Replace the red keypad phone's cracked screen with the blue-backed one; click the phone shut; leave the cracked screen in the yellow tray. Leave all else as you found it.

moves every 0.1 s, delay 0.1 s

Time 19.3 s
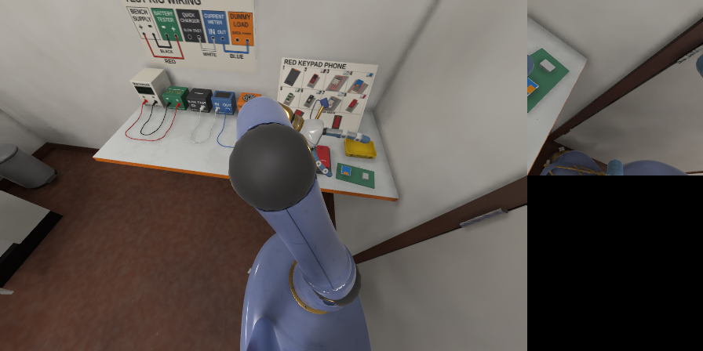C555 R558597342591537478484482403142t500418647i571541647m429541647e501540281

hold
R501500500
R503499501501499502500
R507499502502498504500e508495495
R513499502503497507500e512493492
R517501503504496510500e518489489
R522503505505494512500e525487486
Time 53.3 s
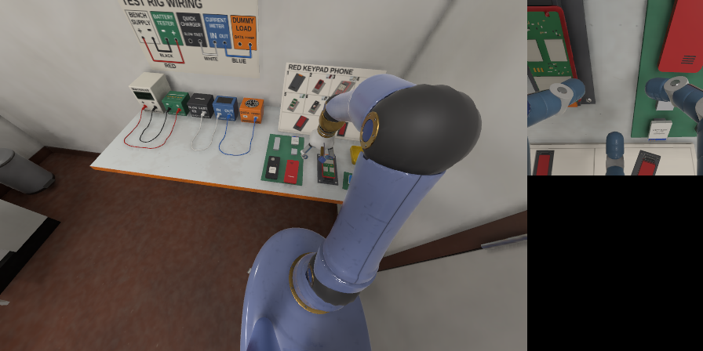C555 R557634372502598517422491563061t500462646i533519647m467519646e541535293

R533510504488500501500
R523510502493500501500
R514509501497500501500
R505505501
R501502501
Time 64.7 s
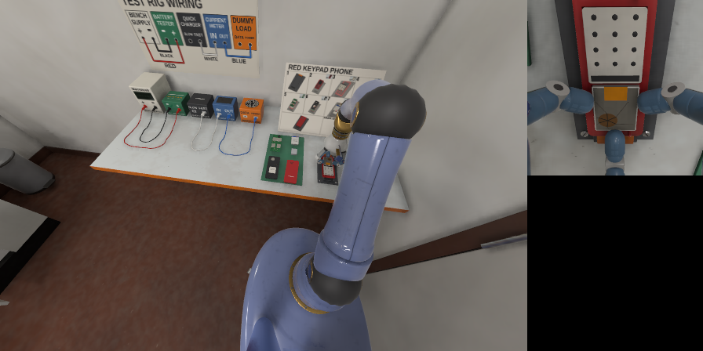C555 R571649375501600500423500563038t500471634i524514634m479511633e547544309

Rt500507496i495496495m502500497
Rt500506497
hold
Ri494495497m502498499
R499498501
R499495501
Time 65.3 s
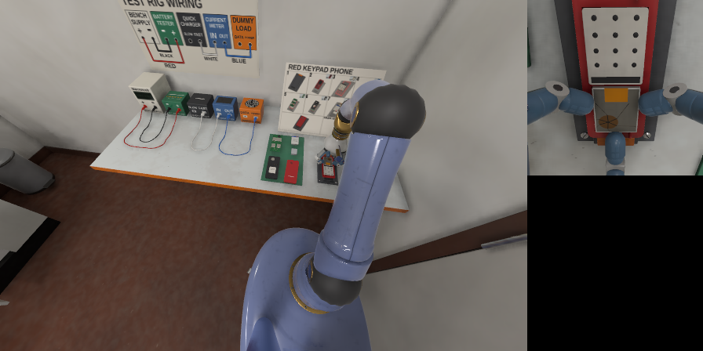C555 R571649374501600500423501563038t500472633i525515632m479512631e547544309

R500491500
R500489499t500505498i496494498m501499499
R500490500t500504498i497495498m500500499
R500492500
hold
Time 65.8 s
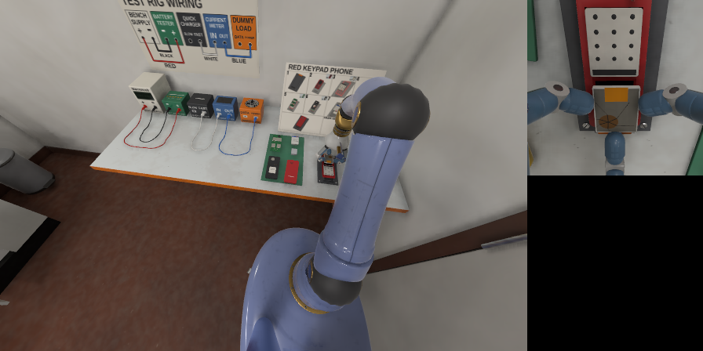C555 R570645374501600500423500563038t500472633i524516632m479512631e546543307

hold
hold
R503492501502500500500
R507485501505500499500i497494498m501500500
R516482502509500498500
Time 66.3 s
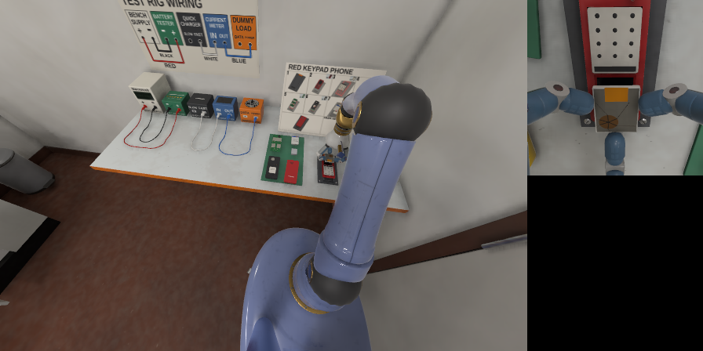C555 R572642375501600502423499563038t500472633i524516632m479512630e547541304

R525483503513500496500t500505498i496494497
R535485504515500495500m501499500
R541489506515501494500
R546494508512501495500
R548499508508500497500i494493496m502499499e515506506
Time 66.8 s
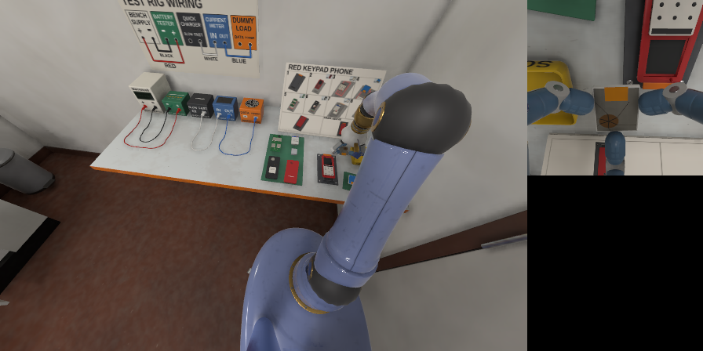C555 R589635378509596526423491563038t500472633i525515633m479512631e551538297

R550504508505500500500
R548508509503500502500
R541512507503499503500
R532514506504499503500
R520514503503499502500
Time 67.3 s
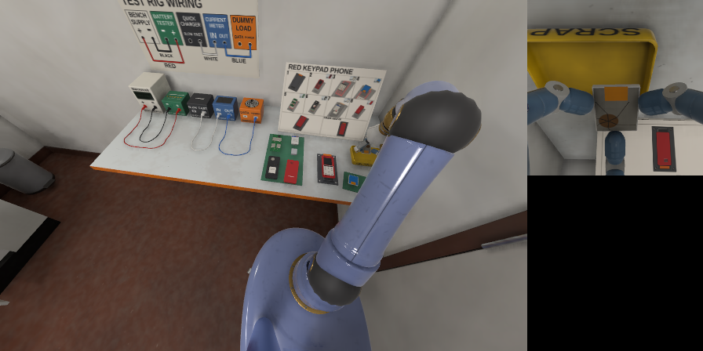C555 R613638382507594533422485561038t500472633i525515633m479512631e564545303

R510512501502500501500
R503507501
R500502500501500500500
R500500500
hold
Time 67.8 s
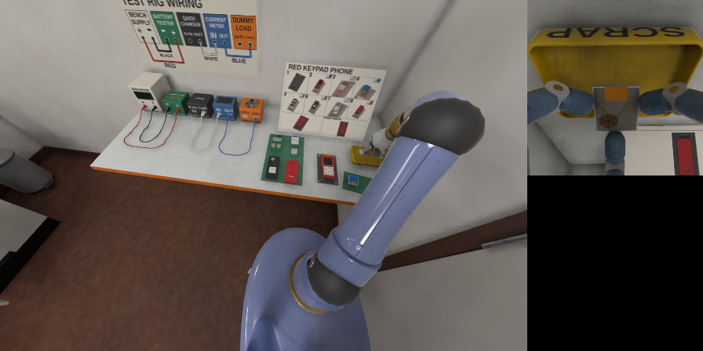C555 R617642382505593535422482560038t500472633i525515633m479512631e567547304

R500501500
R500505501500500499500
R500509503
R500513503499500499500
R500514501
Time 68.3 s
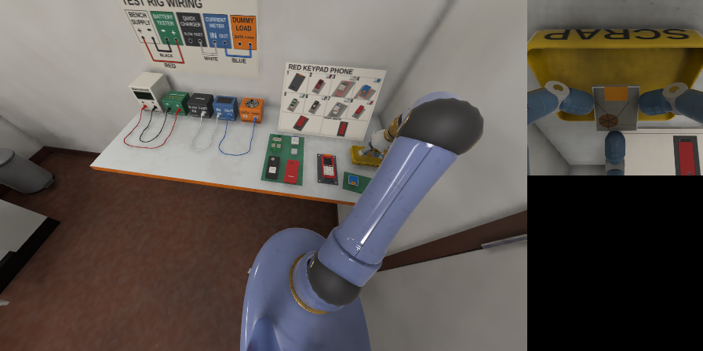C555 R617645383506593535422482560038t500472633i525515633m479512631e568549306

R500513500
R500511500
R500508500t500506497i495492496m502500499
R500505500
hold
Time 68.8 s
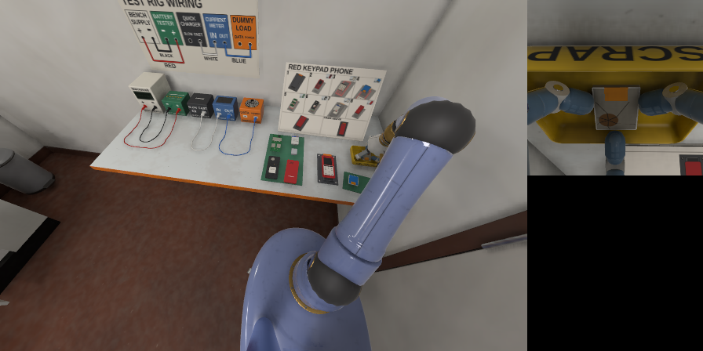C555 R617651384507594535422483560037t500472633i525515632m481512630e569550308

R500501500
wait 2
Rt500503499i497496499
Rt500500501i499500500
Rt500499500i501500500m499501500
Rt500498500i502501500m498501500
R500500500t500497500
R500498500m498501500
R500493500
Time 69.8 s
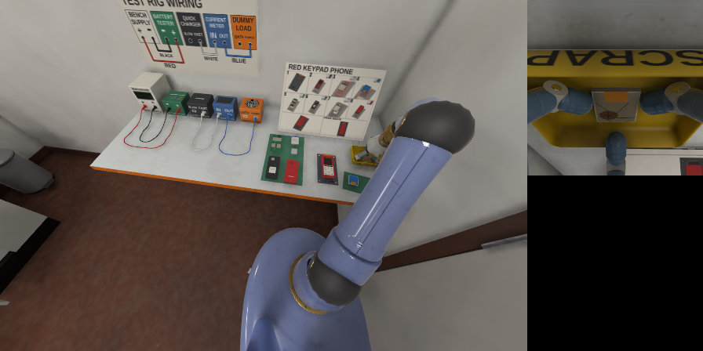C555 R617651384507594535422483560041t500470633i526516633m479513630e569550308

R500487500i499499500m497501501
R499481499m497501502
R498478498i500499500m496501502
R496479495
R496484493t500501500m498501501
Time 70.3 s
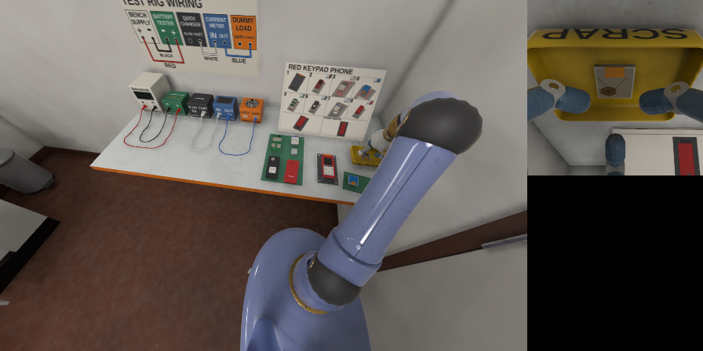C555 R616642382507593535422483560044t500469633i526515632m475514632e566546304

R497491494
R499497498
hold
hold
R497494496499500500500t500499499i501501500m499501500
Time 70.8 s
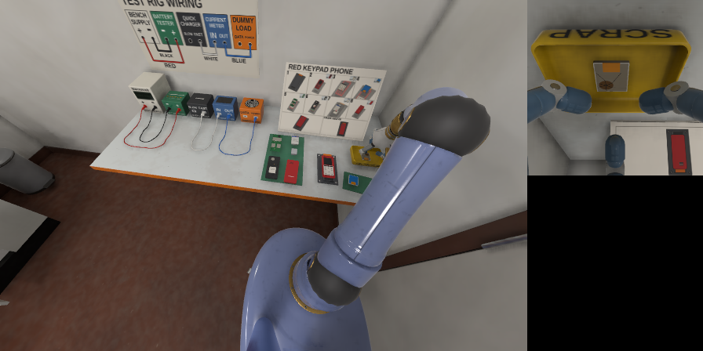C555 R616640381507594535422483560044t500470633i526515632m474515632e565545302

R493489491498501499500
R486489481497503498500t500499500
R480492473495505498500
R474495465494506499500
R471499461492507500500
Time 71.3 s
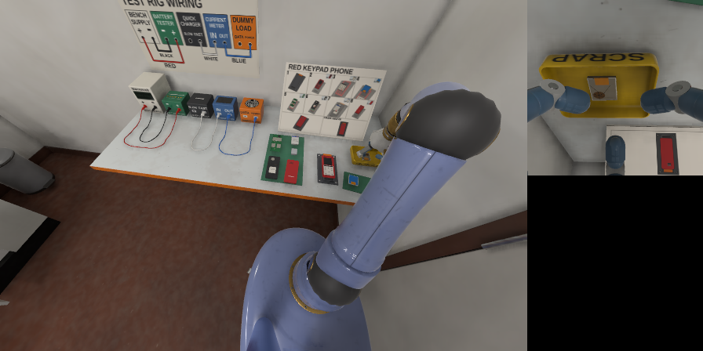C555 R607635369511595528426489566046t500469633i527516633m473516632e556538294

R472504462489506504500
R475508465486505507500
R479511470485505507500
R482513476486504507500
R488514484489502505500
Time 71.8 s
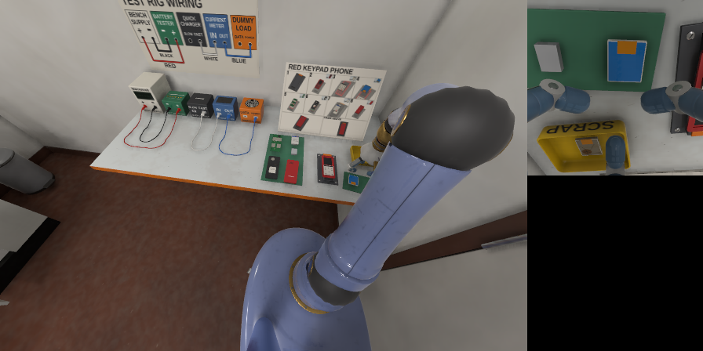C555 R594640352504600506433498574047t500469633i527516633m473516632e551535291

R494512491493501503500
R497507496
hold
hold
hold
R499504501499500501500
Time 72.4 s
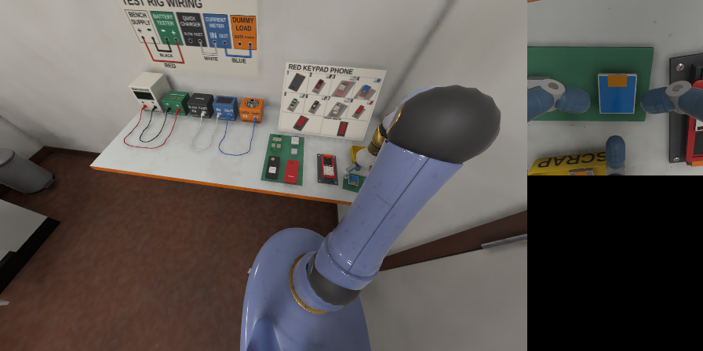C555 R592643349501600500434500575047t500469633i527516633m473516632e552536293

R499509502
R499511502
R499511500500501500500
R500510500
R500508500
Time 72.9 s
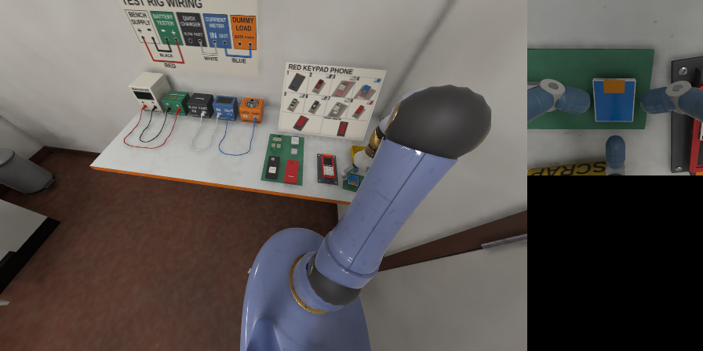C555 R592648350500600499434501575047t500469633i527516633m473516632e553538297

R500506499
R500504499t500501500i498498500m502499500
Rt500507500i493496500m507496500
Rt500511500i490494500m510494500
Rt500506500i496498500m506496500
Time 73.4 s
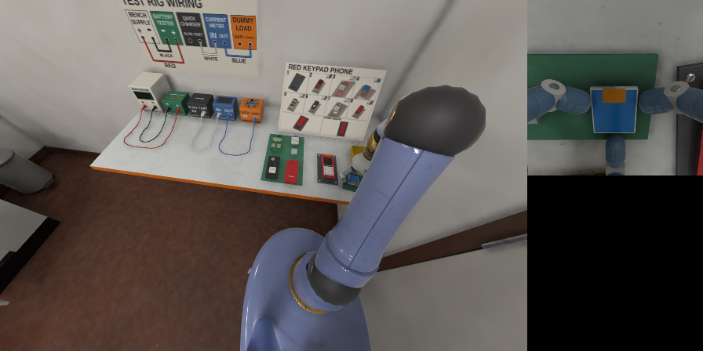C555 R592650350500600499434501575040t500472633i524515633m477514633e554539297

Rt500501498i498498498m501499499
Rt500503497i495496496m503498497
Rt500504497i494495496m504498497
Rt500504498
Ri495496497
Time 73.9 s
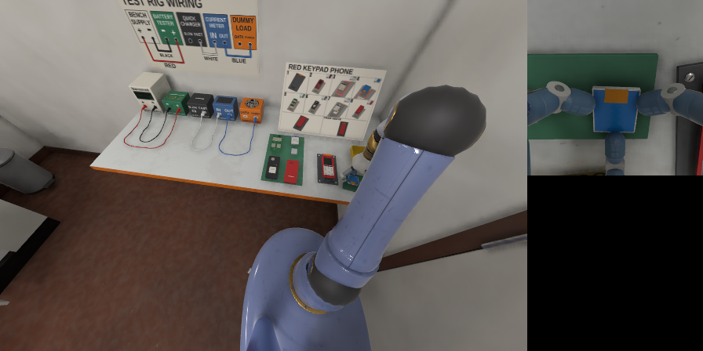C555 R592650350500600499434500575037t500473633i523515633m479512632e554539297

hold
R500498500
R500495500
R500491500
R500489500
R500490500
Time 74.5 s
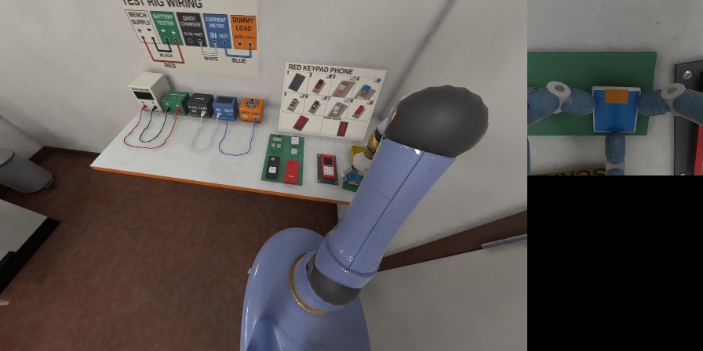C555 R592648350500600499434500575037t500473633i523515633m479512632e553538295

R500492501
hold
R500498500
hold
hold
R497494503501499499500
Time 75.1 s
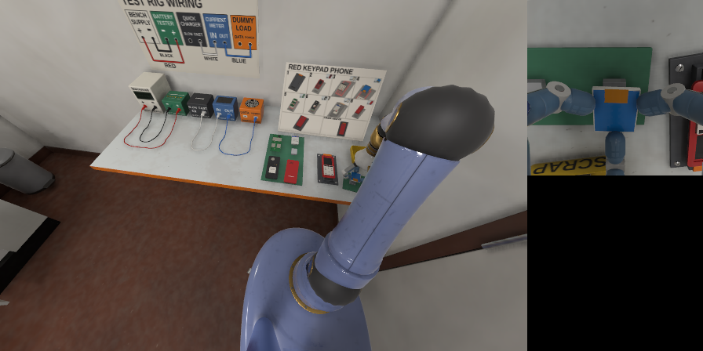C555 R592645350500600499434501575037t500473633i523515633m479512632e552537295

R494488507503498499500
R487486514506496497500
R481487521508495496500
R474490528507493497500
R470495533504491499500
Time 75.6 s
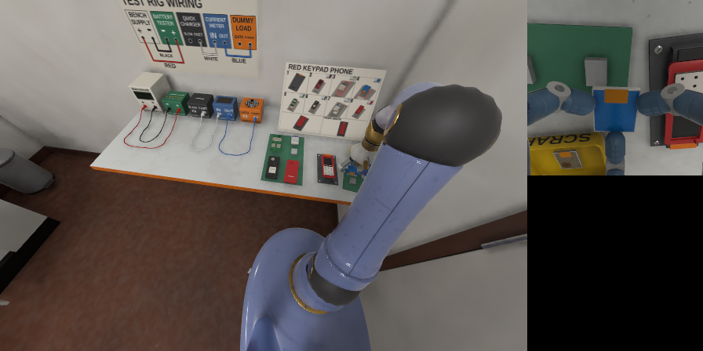C555 R585639357504600508430497571037t500473633i523515633m479512632e548535291

R471501534499491500500
R474507530495492502500e495512529
R480513523494495503500
R486515516495496502500i496495497m504499498
R493514508
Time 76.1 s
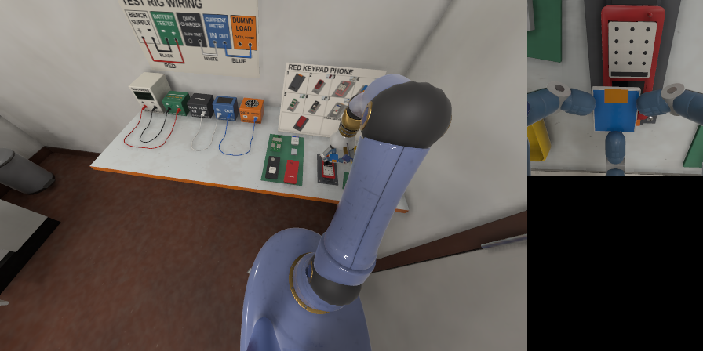C555 R572642373501600503421499561037t500473633i523515633m479512632e546541304

R498511503
R500506500500500500500
R500501500
hold
hold
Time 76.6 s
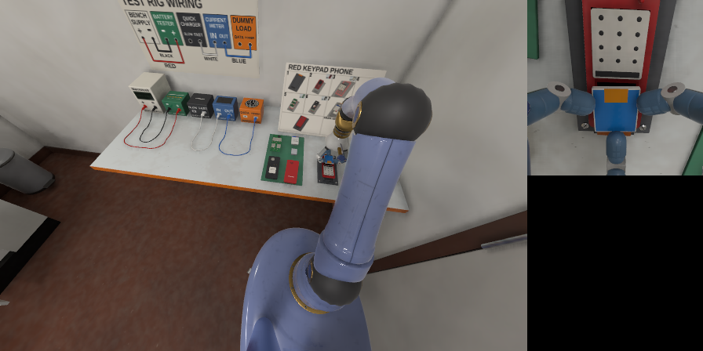C555 R571646374501600502420500560037t500473633i524514633m480513632e546543306

R500503501500501501500
R500506501500503501500
R501507501i495495497m502498499
R500506500
R500504500
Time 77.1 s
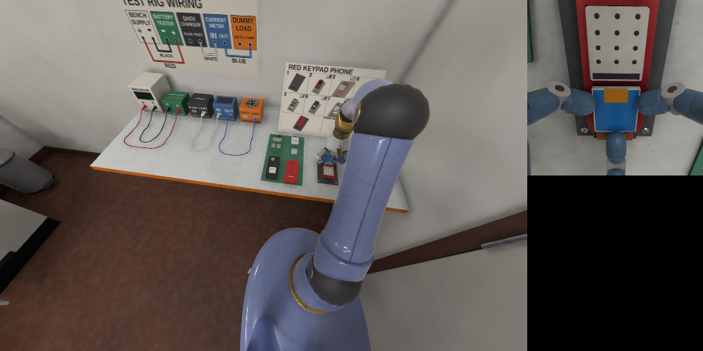C555 R571649374500600502421499562037t500473633i524514633m479513632e547544308

R500502500
R500501500
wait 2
Rt500502499i497498499m501499500
R500500500500501500500t500501500i500500501m501500500
Rt500499500i501500500m499501500
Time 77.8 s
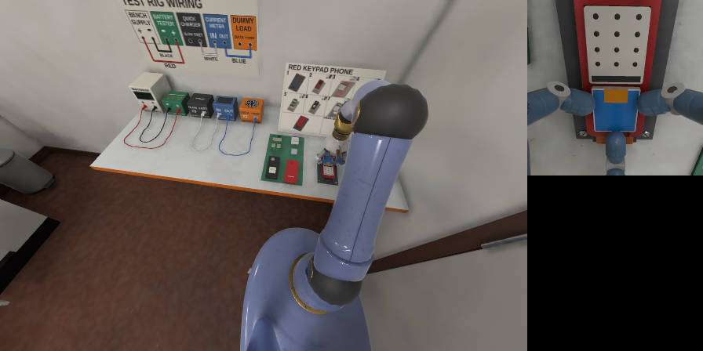C555 R571649375500600502422499562037t500473633i524514633m479513632e547544308

R500500500500500500500t500498500i502501500m498501500
Rt500497500i503501500m497501500
R500499500t500497500i503502500m497502500
R500494500t500497500i503502500
R500489500i501501500m497502500
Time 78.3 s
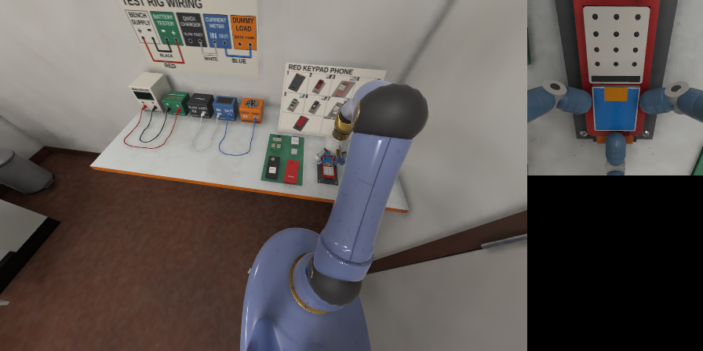C555 R571648374500600502422499562045t500469633i527516633m476515632e547544307

R500486500i500499500
R500486500t500501500i499499500
R500490500t500501500m499500500
hold
hold
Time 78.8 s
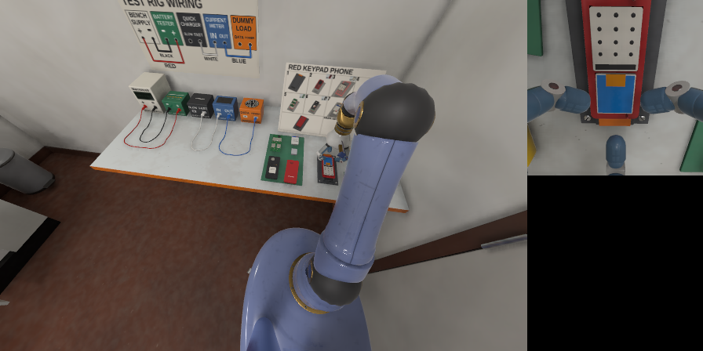C555 R571643374500600502422499562046t500469633i527516633m474516632e546542305

hold
Rt500498502i502501502m498501502
Rt500488509i511506510m488506510
Rt500471514i527515515m472515515
Rt500462512i535520512m464520512
Rt500467505i531518504m469518504
Rt500478499i519511498m481511499
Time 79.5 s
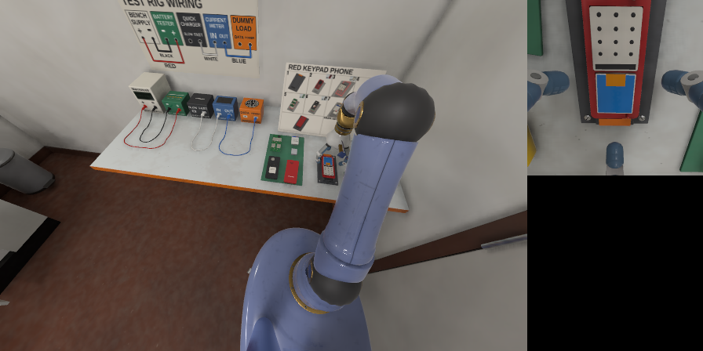C555 R571643374500600502422499562117t500435649i558534649m442533648e546542305

Rt500488498i508505498
hold
hold
hold
R495495503502500500500t500509500i495497500m505497500
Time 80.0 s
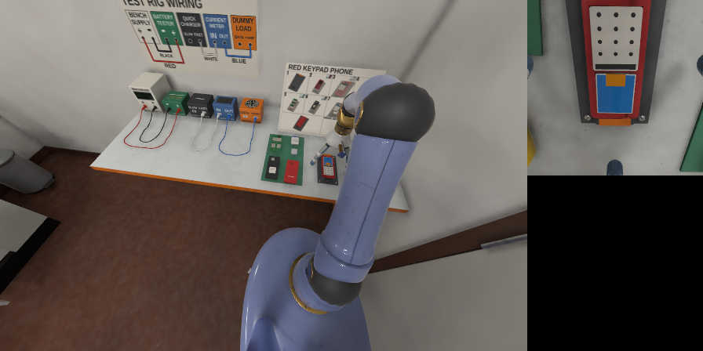C555 R571643374500600502422499562142t500418647i571541647m429541647e546542305

R489489507504500499500t500512500i490494500m510495500
R479487512508500498500t500511500i490494500m510495500
R471487517513500498500t500508499i491495499m509495499
R464489521517500498500t500506500i491495500m509495500
R461491523517500499500t500505500i490494500m509494500
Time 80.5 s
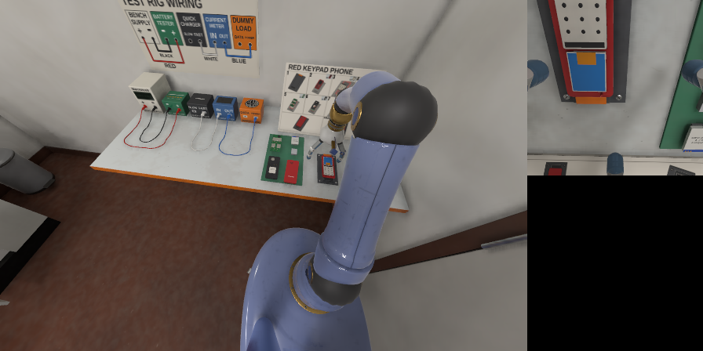C555 R561637381503599517422492562118t500433647i558533647m442534647e541538299

R458493525514500501500t500505500i490494500m510494500
R456495527510500503500t500507500i490494500m510494500
R455498530502500503500t500507500i490494500m510494500
R455501530493500503500t500508500i490494500m510494500
R458505529487500502500t500508500i490494500m510494500
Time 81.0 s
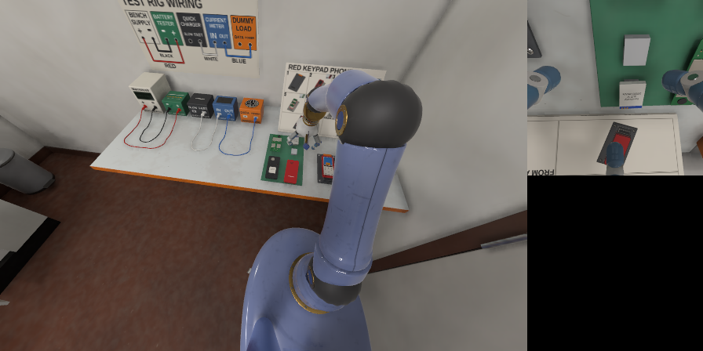C555 R537635397501595531422481560089t500443647i543525647m457525647e534542306

R462506527484500501500t500509500i496498500m505497500
R466508525484500500500t500508500i496498500m505498500
R470511522486500499500t500510500i497498500m504498500
R479512515491500499500t500501499m503498499
R488511508495500500500t500504499i492495498m508495498
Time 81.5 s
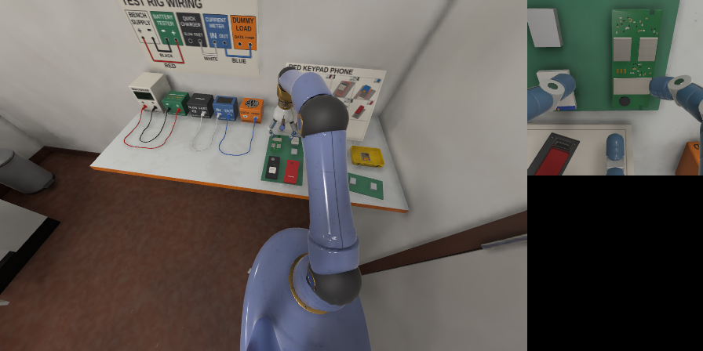C555 R518639409501600504423498563066t500456647i535520647m466520647e526563327

R495506503t500504500i499499500m501500500
R499502501500500500500
Rt500500501i502501501m498501501
Rt500502500i501501500m498501500
R500501500m499500500
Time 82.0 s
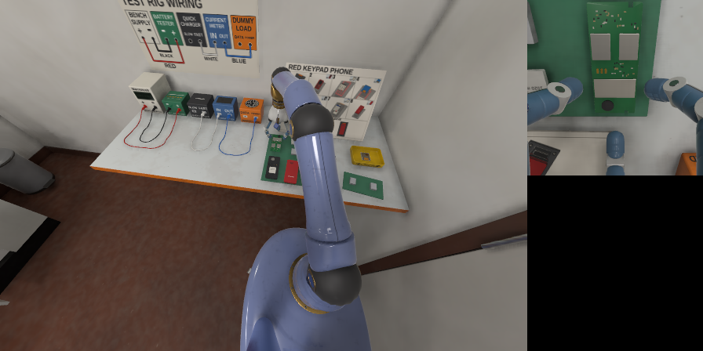C555 R516641410501600501423500564061t500459647i533519647m468519647e526566329

R500505499
R501509499
R501511500501500500500
R500510500
R500508500
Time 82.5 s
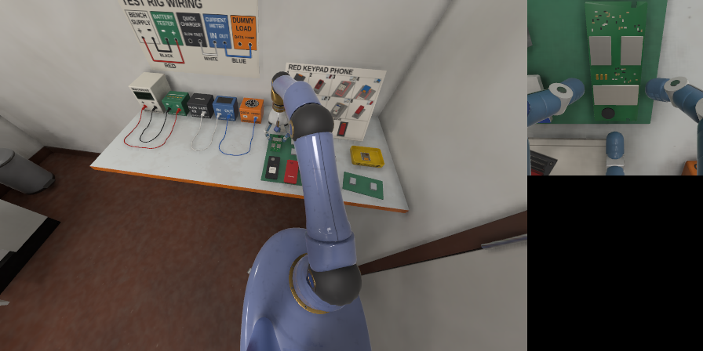C555 R517646410501600502423499564061t500461647i533519647m467519647e526566329

R500506500t500503500i498499500m502499500
Rt500508500i493496500m507496500
Rt500512500i490494500m510494500
Rt500503499i496498499m504498499
Rt500504499i493496498m507496498
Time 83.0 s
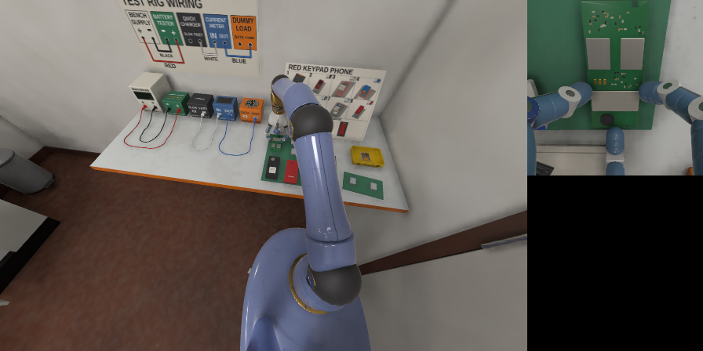C555 R517647410501600502423499564045t500470647i527515647m474515647e526566330

hold
Rt500505499i494496498m506496498
Rt500505499i493496498m507496498
Rt500506498i492495497m508496497
Rt500506498i491495497m509495497
R500498499m510495497
R500495499
R500491500
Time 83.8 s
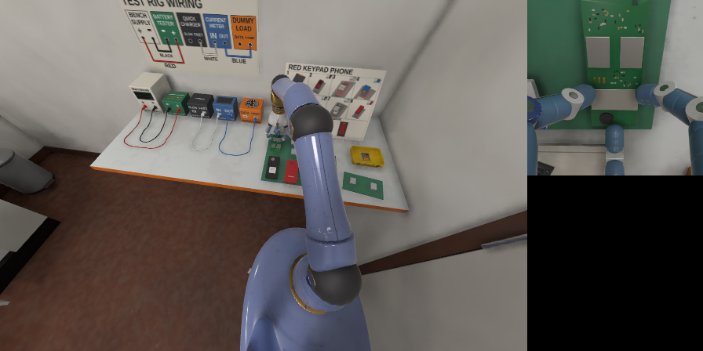C555 R517647410501600502423499564040t500472646i524514646m476513646e526566329

R500489500
R500489500
R500492500
R500495500
hold
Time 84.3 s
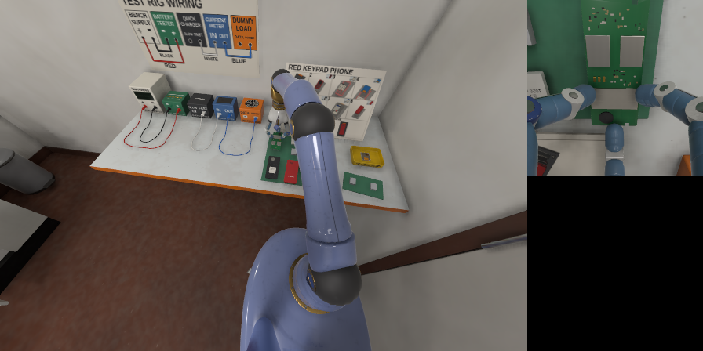C555 R517642410501600502423499564040t500472646i524514646m476513646e526565329

hold
hold
R504494498501500500500
R509487494503500500500
R518482488507500501500
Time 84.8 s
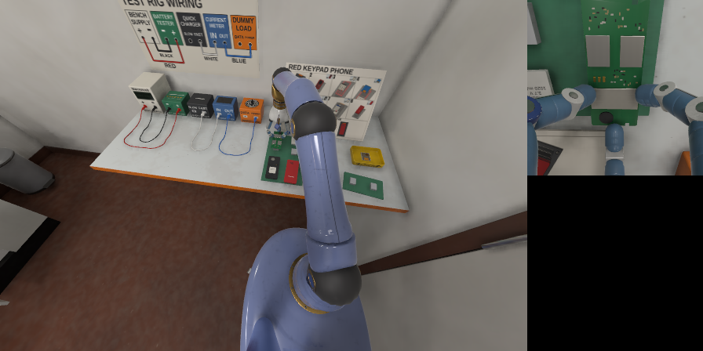C555 R518639409501600504423498563040t500472646i524514646m476513646e527561326

R525481482511500502500e510459463
R532481477515500501500
R535482474516500500500
R540484472514499499500
R542489471510499498500
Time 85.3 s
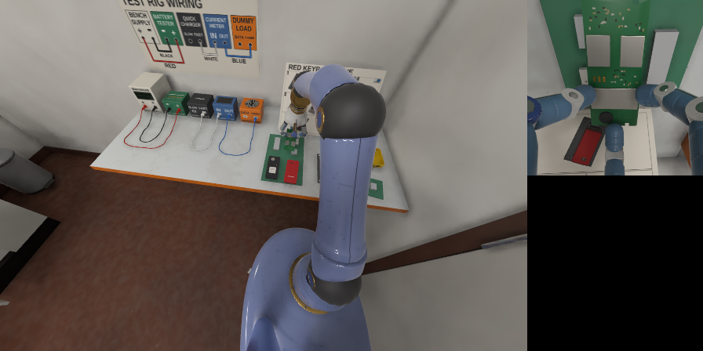C555 R535630398500595530422481560039t500472646i524515646m476513646e534540303

R542495471504500497500
R542500472496501497500
R541506474489500498500
R540511476485500499500
R537515478483500500500
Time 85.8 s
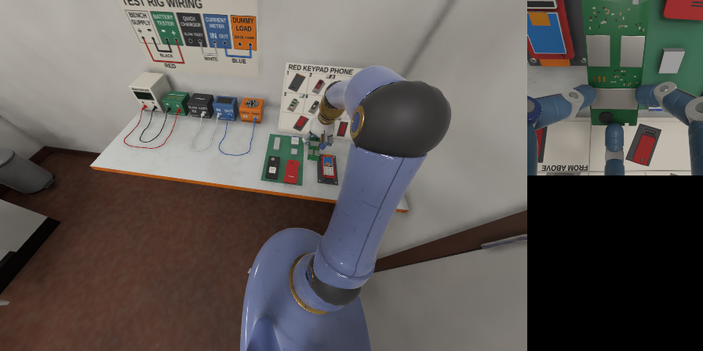C555 R558631382503597522422488561039t500472646i524515646m477513646e541536296

R532517481483500501500
R526518485487500501500
R519518489491500501500
R511515493495500501500
R504512497
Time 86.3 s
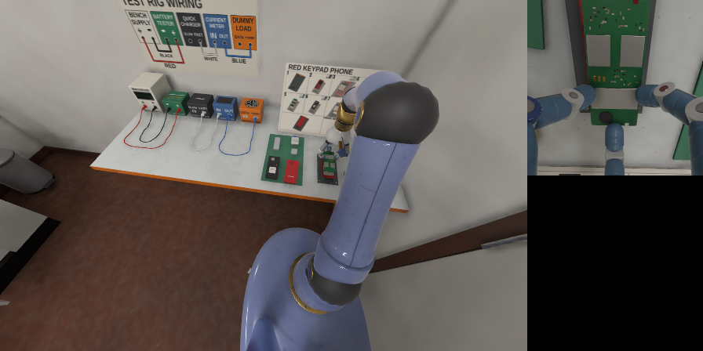C555 R570640374501600502422499562039t500473646i524515646m477513646e546541304

R501507499
hold
hold
hold
R499502500
R499506500
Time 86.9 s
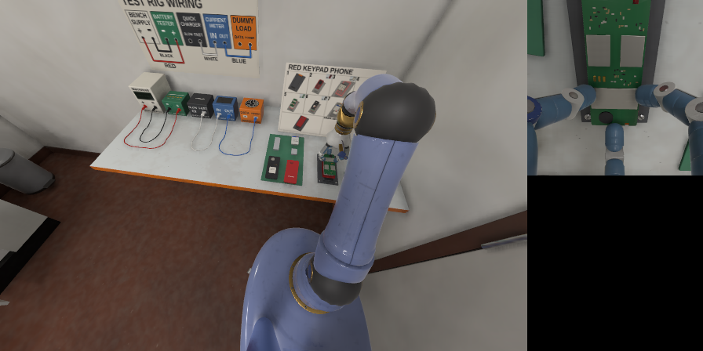C555 R570642374501600502422499562039t500473646i524515646m477513646e546542305

R500507500
R500506500
R500504500
R500503500
hold
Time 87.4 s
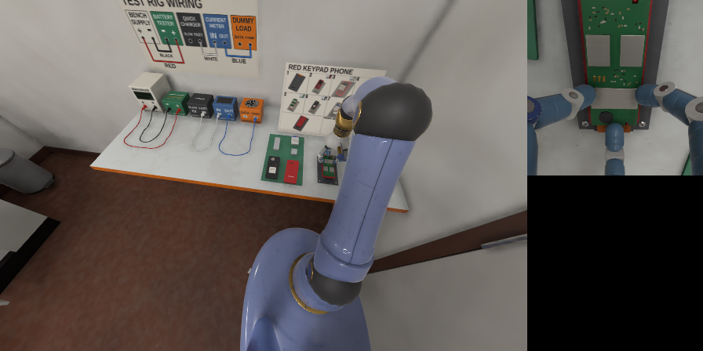C555 R570645374501600502422499562039t500473646i524515646m477513646e546543306

hold
Rt500504499i493495497m507497497
Rt500499500i499498499m500500499
Rt500493501i505502501m494504501
Rt500491501i508504501m491505501
R500500500t500490501i509504501m491506501
R500498500m495503500
R500494500t500499500i502501500
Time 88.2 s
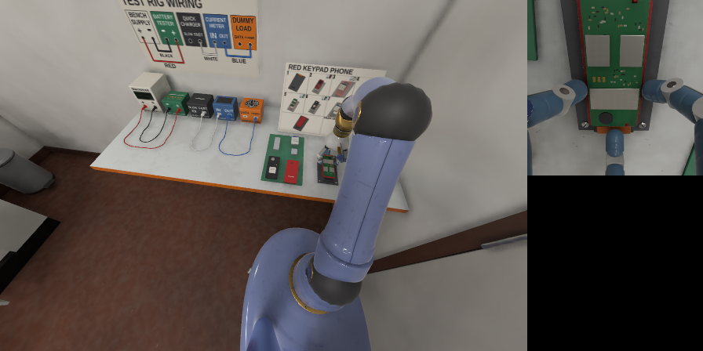C555 R570645374501600502422499562059t500462646i532518647m468518647e546542306

R500490500
R500486500
R500485500
R500490500
hold
